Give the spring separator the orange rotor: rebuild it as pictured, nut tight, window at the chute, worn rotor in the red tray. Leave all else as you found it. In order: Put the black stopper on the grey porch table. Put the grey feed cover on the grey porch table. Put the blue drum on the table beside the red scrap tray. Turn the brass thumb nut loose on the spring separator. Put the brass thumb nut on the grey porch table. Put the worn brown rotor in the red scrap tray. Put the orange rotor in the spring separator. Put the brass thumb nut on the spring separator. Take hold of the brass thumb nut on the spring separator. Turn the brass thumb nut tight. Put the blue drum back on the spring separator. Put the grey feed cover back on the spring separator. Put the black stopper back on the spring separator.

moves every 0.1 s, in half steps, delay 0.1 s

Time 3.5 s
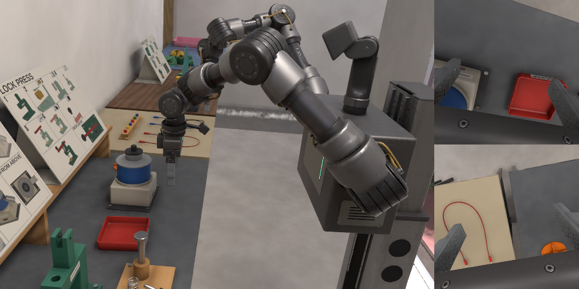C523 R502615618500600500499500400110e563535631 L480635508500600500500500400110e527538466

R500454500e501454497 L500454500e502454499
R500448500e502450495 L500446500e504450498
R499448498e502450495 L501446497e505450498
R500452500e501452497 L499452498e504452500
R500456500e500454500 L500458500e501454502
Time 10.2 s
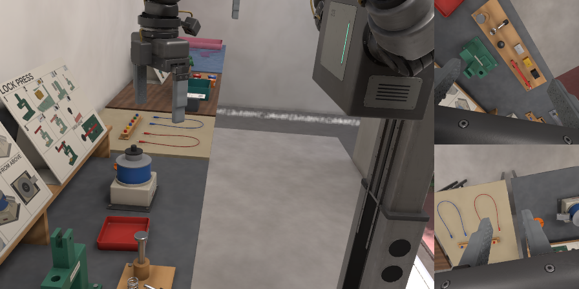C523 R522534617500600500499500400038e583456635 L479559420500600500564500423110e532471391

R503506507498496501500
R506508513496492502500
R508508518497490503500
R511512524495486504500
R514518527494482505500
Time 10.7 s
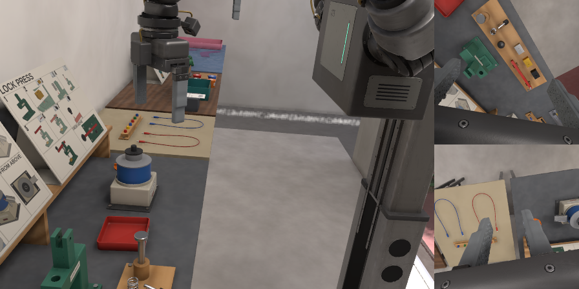C523 R523535620499600498504498400038e585457638 L479559420500600500564500423110e532471391

R514522531492478506500
R515528533491476509500e535534533
R516534530491472509500
R518540529490466511500
R517546528490462511500
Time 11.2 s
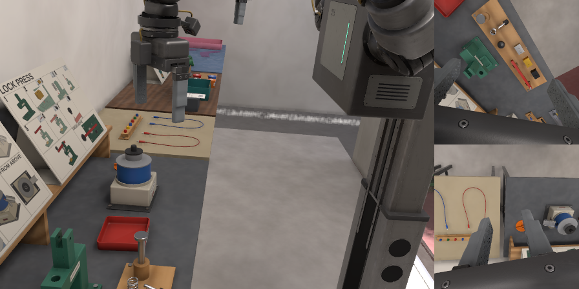C523 R526540627494599490523492403038e593466646 L479558420500600500564500423110e532471391

R514552522489458514500
R512560517489454514500
R508568507488448517500
R504574500489444518500
R501578487488438523500e509592533
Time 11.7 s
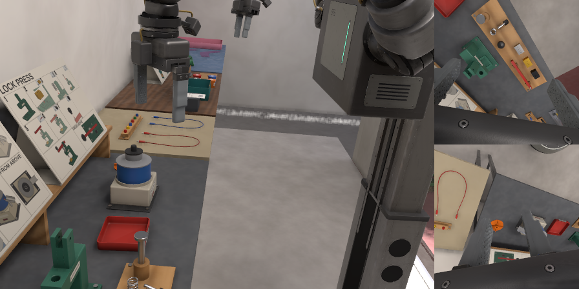C523 R529553632488596476559487420038e600483656 L479558420500600500564500423110e532471391

R496580476489434525500e499598531
R488582464490428526500e485602529
R481580454492426530500e471594519
R477580440491422533500e460598514
R472576429492418536500e451592509
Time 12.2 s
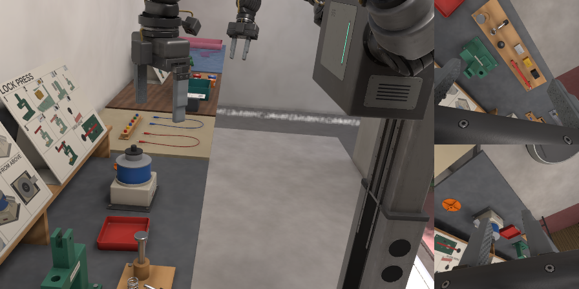C523 R528573625487590459594499467038e598507663 L479558420500600500564500423110e532471391

R468568420495414537500
R467562412497410541500e429578497
R466556406497408543500e419566491
R465548404498406545500e413556482
R468542405501404546500e402542476
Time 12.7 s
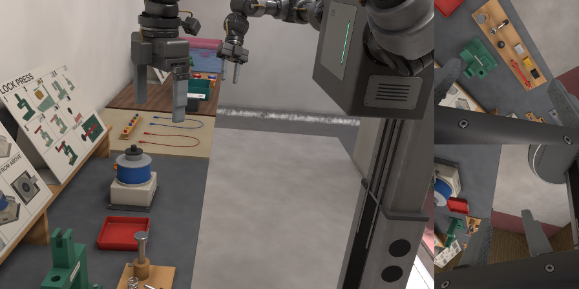C523 R520589605494585447587531539038e582528664 L479558420500600500564500423110e532471391

R471536406502402548500e401532470
R472528409504402547500e398518465
R477524416505404546500e399506460
R479520424507404545500e406496457
R479516435508406542500e409484453
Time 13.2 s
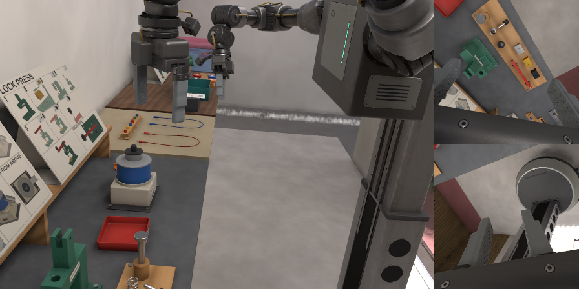C523 R513598582506585448514551585038e557535656 L479559420500600500564500423110e532471391

R482512445510406542500e412476450
R482510455511410539500e421468450
R481506463512412536500e424456449
R481506473515418533500e433452449
R481502482517422528500e439452447
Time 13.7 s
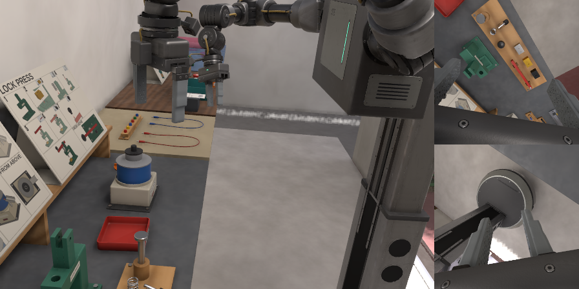C523 R508600569511592463433534566038e536529643 L479559420500600500564500423110e532471391

R482500490518426525500e446448450
R480498496517432523500e456446452
R480496500517438519500e462450456
R483496506518444516500e468454459
R482494508517450514500e475458463
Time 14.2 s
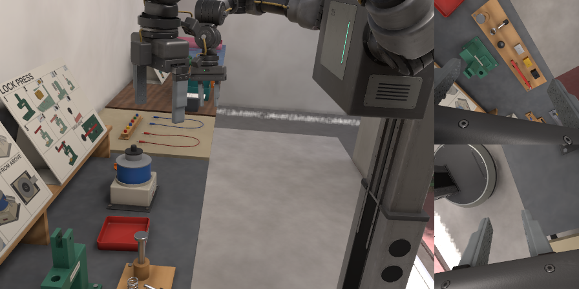C523 R503600566507598483402510516038e523517631 L479559420500600500564500423110e532471391

R484492507514456511500e481460467
R486494508512464508500e485466472
R486494508511472506500e488472479
R490496507509478505500e492478482
R494498505506486504500e495486489
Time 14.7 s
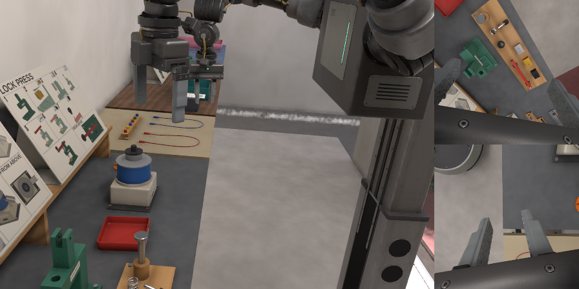C523 R499598568502600497402501481038e519508623 L479558420500600500564500423110e532471391

R497500503503492503500e498490490
hold
hold
hold
hold
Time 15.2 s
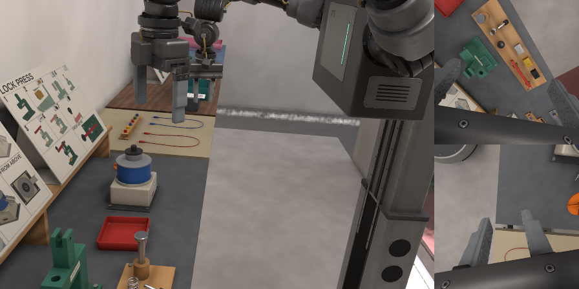C523 R498597569500600500404500474038e518506621 L479558420500600500564500423110e532471391

hold
hold
R501502502
R502504504
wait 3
R494516487500510500500
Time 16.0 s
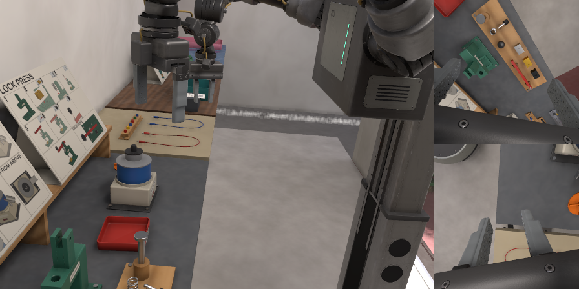C523 R498598570500600500404500474038e518506622 L479558420500600500564500423110e532471391

R487534475500520500500
R480554461502530499500
R474566452502536499500
R473572446500540500500
R474568448499540503500
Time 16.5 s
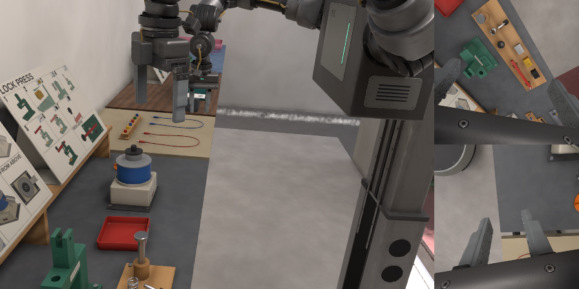C523 R495607563501600501400501492038e512513614 L479558420500600500564500423110e532471391

R481556458499532503500
R486540469501524502500
R493522484
hold
R500502500498500501500
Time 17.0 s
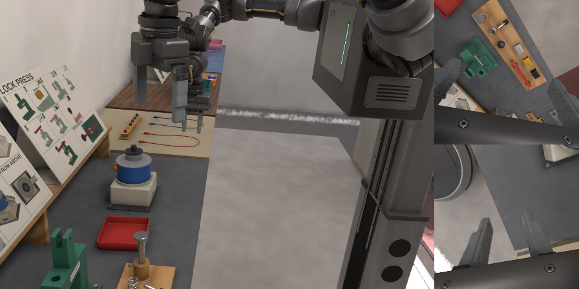C523 R490619554500600501401500516038e507523604 L479559420500600500564500423110e532471391

hold
hold
R500502500 B504500502
B514500506
B529500513
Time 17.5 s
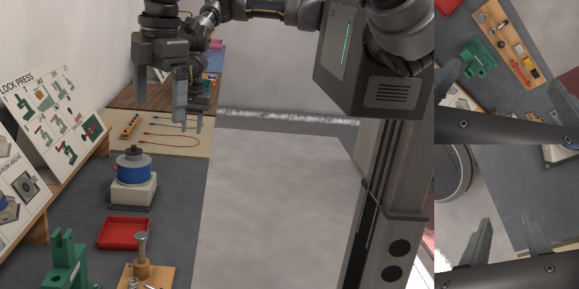C523 R490619553500600500401500517038e507523605 L479558420500600500564500423110e532471391

B542501519
B552501523
B556501524
L497504497 B555501524
B549501523
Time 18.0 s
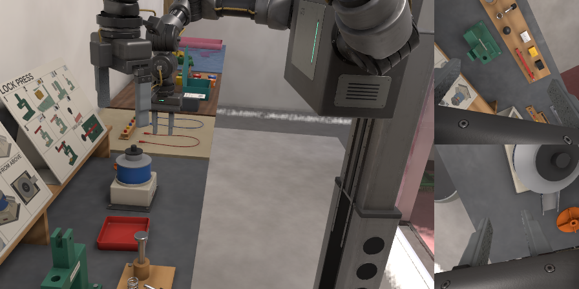C523 R464619544500600500401500510038e478523597 L462559411500600500569500428110e517471386

B538501517
L509498501 B524500510
hold
hold
hold
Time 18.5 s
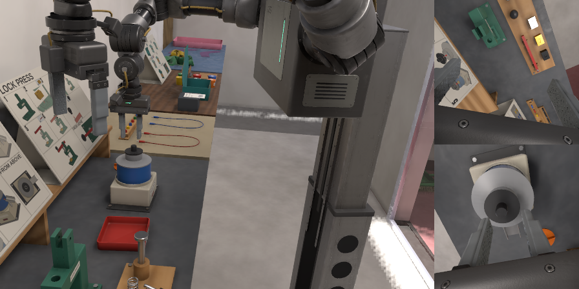C523 R445619536501600500400501505038e456523589 L450559402501600500573500432110e507471380

hold
hold
hold
E500504
E500522
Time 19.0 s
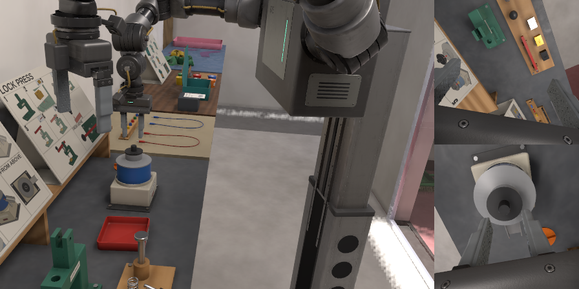C523 R446619536500600500400500505038e457523589 L451559402500600500573500431110e507471380

E500548
E500567
E500565
E500544
hold
